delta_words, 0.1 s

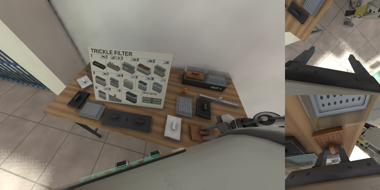R 303 477 119, -49 87 8, -16 0 -99, 34. L -433 228 40, 0 100 0, 26 0 -97, 110. Base. Head -15 54. Camera 511, 0 81 59, 100 0 0

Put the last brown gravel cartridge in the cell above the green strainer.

R right 0 tipaway 0 close 34
